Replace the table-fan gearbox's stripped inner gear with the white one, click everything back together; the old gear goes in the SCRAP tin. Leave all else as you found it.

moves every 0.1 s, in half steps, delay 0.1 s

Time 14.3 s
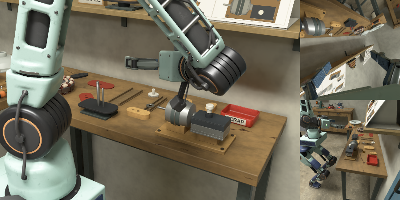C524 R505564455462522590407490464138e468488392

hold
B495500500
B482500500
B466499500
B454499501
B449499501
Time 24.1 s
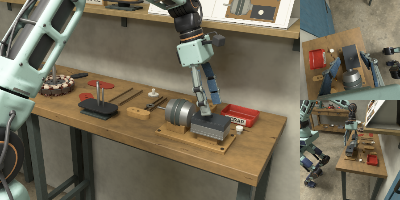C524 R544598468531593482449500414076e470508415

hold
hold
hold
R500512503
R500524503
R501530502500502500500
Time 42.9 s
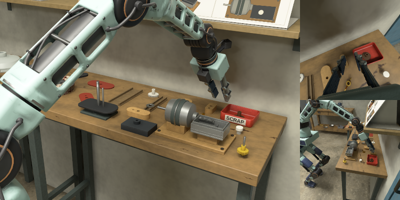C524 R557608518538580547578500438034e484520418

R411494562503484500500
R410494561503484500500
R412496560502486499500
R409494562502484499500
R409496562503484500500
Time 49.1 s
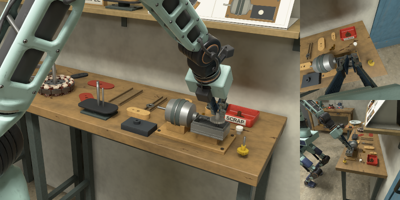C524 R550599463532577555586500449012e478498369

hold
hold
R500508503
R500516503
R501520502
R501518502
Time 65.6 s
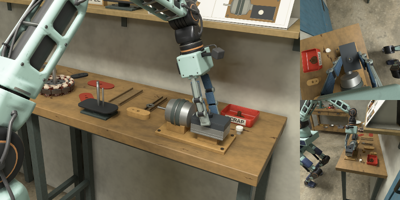C524 R544606468531593482449501414059e469510418

hold
R499508498
R499496498
R499494498
hold
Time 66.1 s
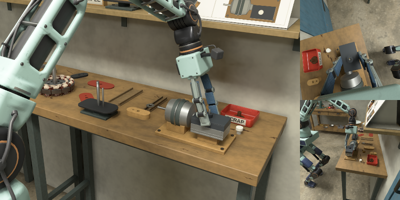C524 R544606468531593482449501414059e469510418

hold
R499494498500500500514
hold
hold
hold
R500490500
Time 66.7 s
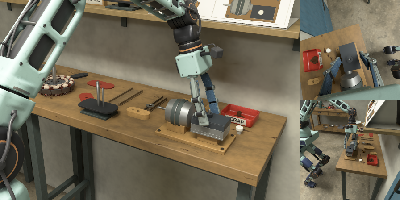C524 R544605468531593482449501414073e469509418

R500472500
R508458504500490500500
R523454509500474500500
R548468515498460501500
R576492520500448500500
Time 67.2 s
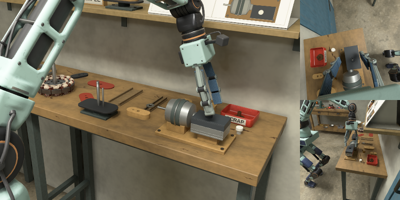C524 R549595470533593487465500407073e470508415

R587522527500442500500
R581536532500442500500
R564552540502442499500
R552564548502440499500
R534566542502448499500
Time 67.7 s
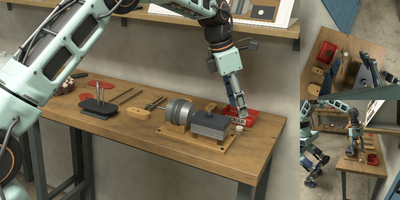C524 R569606479534594506518499402073e485518414

R517558527502466499500e536528491
R505538512502482499500e521514491
R500518503e506502495
R498504501503498500500e499496498
Re499496498
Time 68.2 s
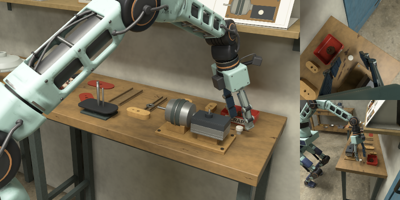C524 R571615483533594512535500406073e490522413

hold
hold
R500512500500500500471
R500524500
R500530500
R500526500
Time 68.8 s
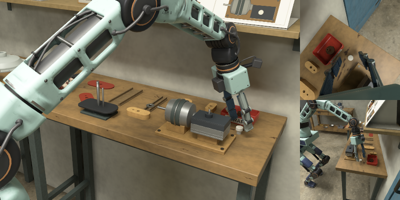C524 R571618483533594512535500406055e491524414

R499522498
R499516498
R500508500
hold
hold
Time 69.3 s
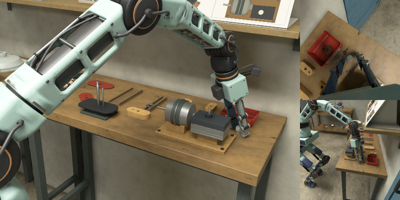C524 R571622482533594512535500406044e491525414

hold
R500498500500500500460
R500498500500500500460
R500500500500500500460
R500500500500500500464
hold
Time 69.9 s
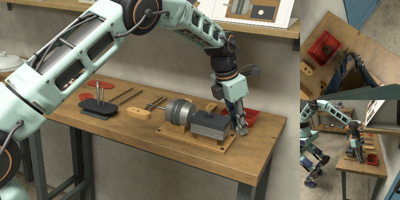C524 R571622482533594512535500406020e491525414

hold
R500490500
R500472500
R491448495
R473428486
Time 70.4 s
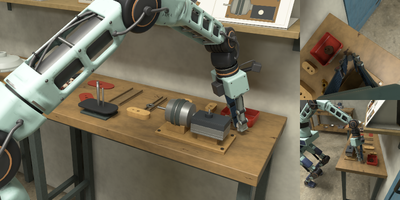C524 R571616482533594513535500406020e490522413

R458414477
R446414472
R436422467
R431426463
R427436462
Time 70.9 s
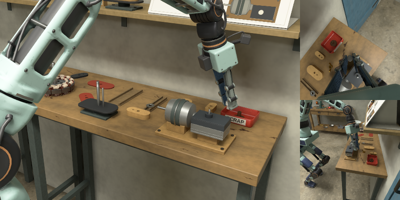C524 R556594474534593513535501406020e475504402

R427452462
R441482469
R466516484
R489532496
hold
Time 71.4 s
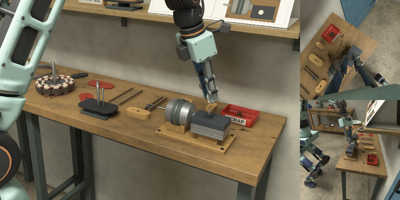C524 R543592468533594513535500406020e466496396

hold
hold
R500500500
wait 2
R500508500
R498516501
R498518501
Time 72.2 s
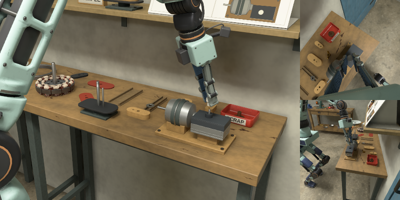C524 R543593468533594513535500406020e466497397

R500516500
R502516499e509506498
R503518500e510506500
R503522500e509506505
R503524500e509506508
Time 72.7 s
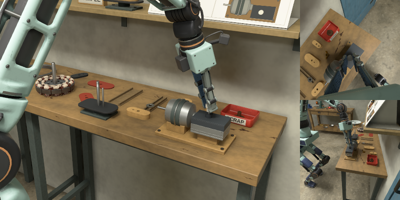C524 R544597468533593513535501406020e468498397

R502526499
hold
hold
R499508498
R496494498
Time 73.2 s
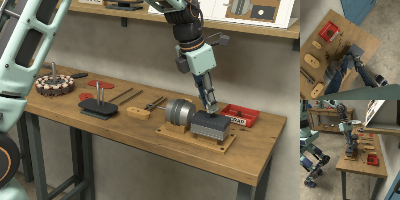C524 R544598468534593513535501406020e468498397

R497492500
hold
hold
R500496500500500500530
hold
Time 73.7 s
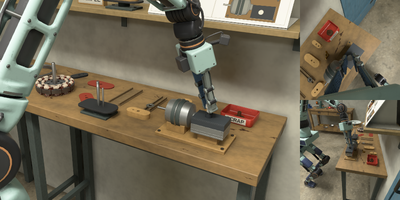C524 R544597468533594512535500406020e468498397

hold
hold
hold
hold
R500492500
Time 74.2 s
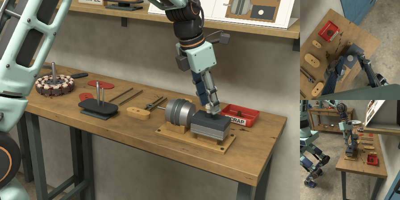C524 R544596468533594512535500406050e468498397

R500476500
R499460498
R496450495
R483444483
R464442465
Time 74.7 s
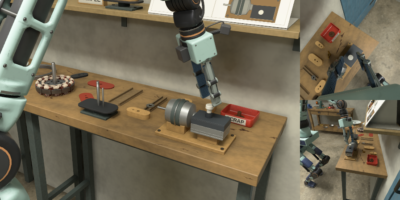C524 R543587467533594513535500406050e464495394

R447446451
R440458446
R444474450
R458484462
R477494478
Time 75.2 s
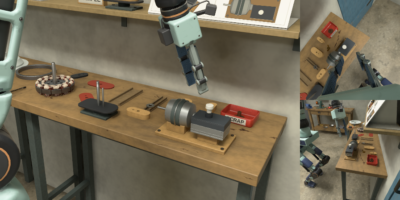C524 R529576455533593513535501406050e448488381

R491498489
hold
hold
R501502502
R501502502499500498500
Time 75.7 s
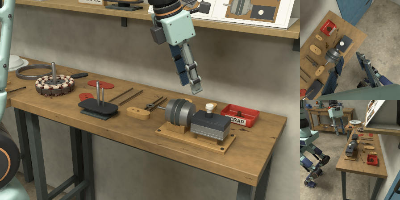C524 R527575453533594513535501406050e447487381

R500500500
hold
hold
hold
hold
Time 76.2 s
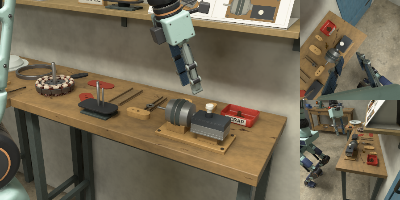C524 R527575453534593512535500406050e447487381

hold
hold
hold
hold
hold
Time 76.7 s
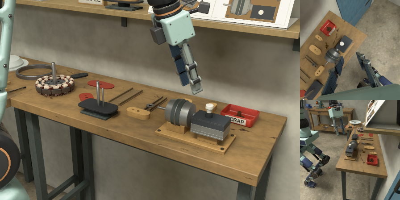C524 R527575453534593512535500406050e447487381

done
